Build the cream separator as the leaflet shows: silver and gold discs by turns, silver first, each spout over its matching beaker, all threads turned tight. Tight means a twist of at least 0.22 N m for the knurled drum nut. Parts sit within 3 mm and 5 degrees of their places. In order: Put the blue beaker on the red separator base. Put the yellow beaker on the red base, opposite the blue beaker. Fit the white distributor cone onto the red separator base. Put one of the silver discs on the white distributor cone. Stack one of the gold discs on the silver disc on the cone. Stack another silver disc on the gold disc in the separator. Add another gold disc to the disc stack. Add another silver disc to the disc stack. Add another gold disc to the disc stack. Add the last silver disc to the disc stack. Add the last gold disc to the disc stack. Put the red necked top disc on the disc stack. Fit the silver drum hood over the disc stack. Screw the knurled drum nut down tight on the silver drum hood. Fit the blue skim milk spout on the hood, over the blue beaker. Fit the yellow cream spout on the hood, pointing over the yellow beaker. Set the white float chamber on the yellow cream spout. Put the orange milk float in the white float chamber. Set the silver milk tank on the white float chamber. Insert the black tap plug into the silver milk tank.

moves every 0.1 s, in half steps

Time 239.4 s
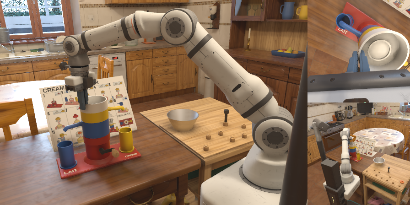C519 R431580475499600501546500589009e518506442

hold
hold
R502496501
R502470499
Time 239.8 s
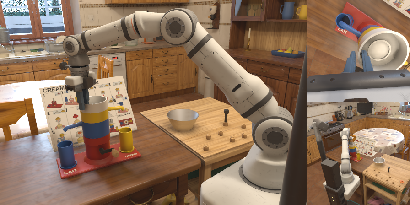C519 R431580475500600501546500589014e518506442

R507446502
R535440515
R571454530
R595478542
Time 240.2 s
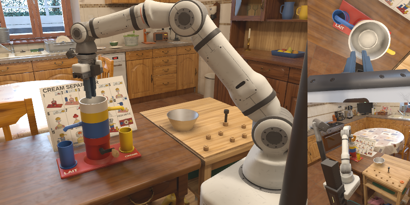C519 R441569479499600501546500589014e525500442

R604504545498500501514
R604522545
R605528547
R604530545
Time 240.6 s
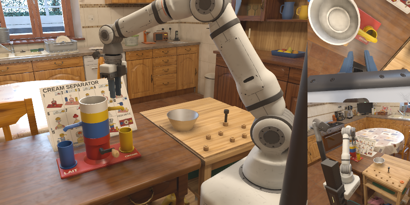C519 R463573488499600500546501589028e540491443

R602530546
R602530546
R604530545
R604530545
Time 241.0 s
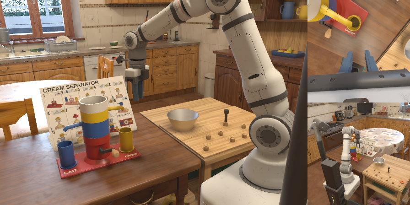C519 R484580498499600500546501589028e551486444

R602528546
R602530546
R602530546
R604530545
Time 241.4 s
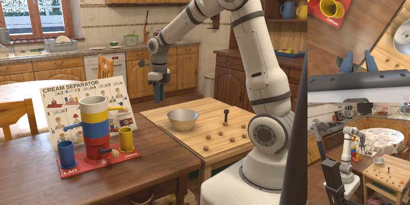C519 R505586507499600500546501589028e560484445

R604528545
R602530544
R602530546
R602530546
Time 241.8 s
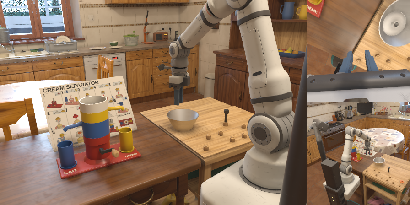C519 R527592516499600500546501589028e566483448

R602530546
R602530546
R602530546
R604530545
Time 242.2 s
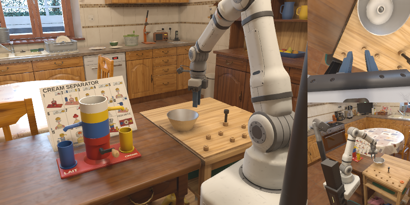C519 R548599526499600500546501589028e572484454

R604530545
R602530546
R601530548
R602530546
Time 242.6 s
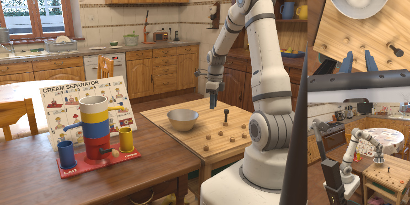C519 R569605535499600500546501589028e578487462

R603528548
R602528546
R603530548
R602530546
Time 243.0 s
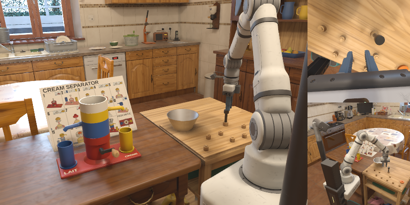C519 R591611544499600500546501589028e586492471

R602530546
R602530546
R603530548
R603530548
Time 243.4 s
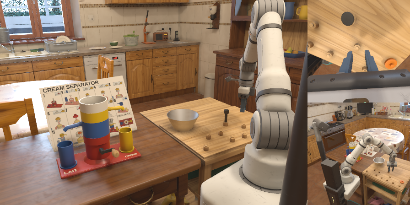C519 R612617554499600500546501589028e596499481

R602530546
R602530546
R602530546
R597528543
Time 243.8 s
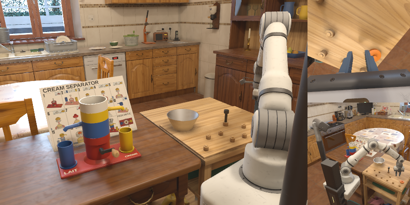C519 R634624563500600500546501589028e607510490

R588528539
R562530528
R536530517
R514518506
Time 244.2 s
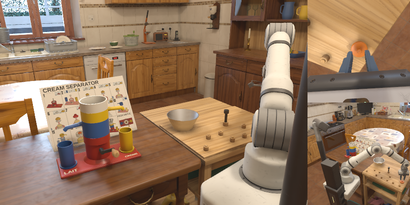C519 R645630568500600500546500589028e615520495

R504506501
hold
hold
hold
hold
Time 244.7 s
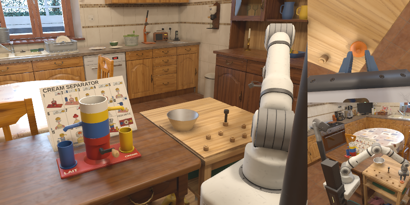C519 R645630568500600500546500589028e615520496

R500514500
R500528500500502500500
R500532500
R500524500
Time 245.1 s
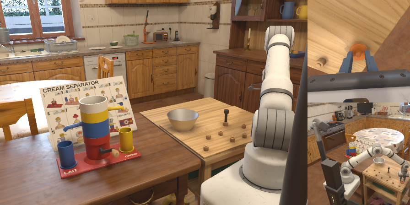C519 R645635568500600500547500588028e616523497

R498514499
hold
hold
R500498500500500500494
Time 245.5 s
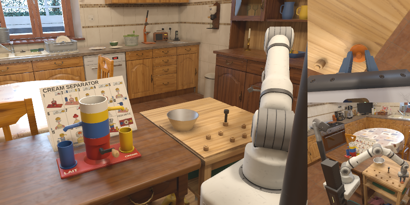C519 R645636568500600500547500588028e616523497

hold
R502498501500500500494
R502500499500500500494
R500500500
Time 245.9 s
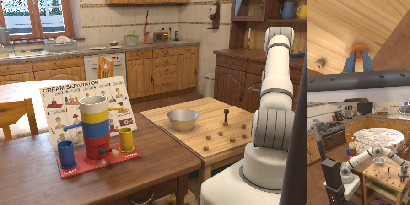C519 R645636568500600500547500588016e616523497

R500500500500500500494
hold
R500500500500500500495
hold
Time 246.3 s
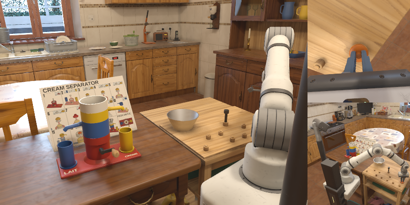C519 R645636568500600500547500588012e616523497

hold
hold
hold
R493474496
R481448491
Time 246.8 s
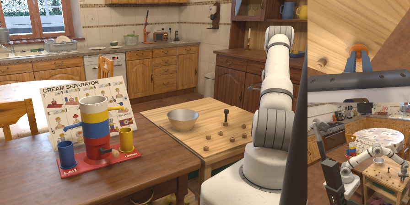C519 R644633568500600500547500588012e616522497

R450434479
R420442469
R402452461
R396462457
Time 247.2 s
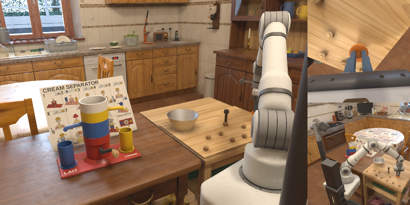C519 R628622561500600500547500588012e607510490

R394466457
R394466457
R394466457
R396466457
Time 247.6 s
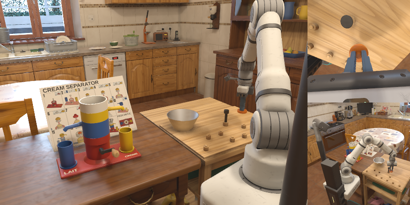C519 R609616554500600500547500588012e595499481

R395466459
R395466459
R394466457
R396466457
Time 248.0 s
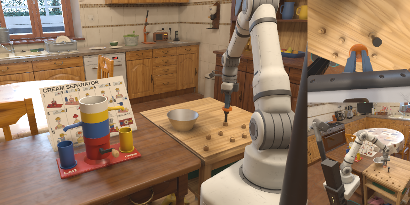C519 R584608544500600500547500588012e585492472

R397466459
R397466459
R394466457
R394466457
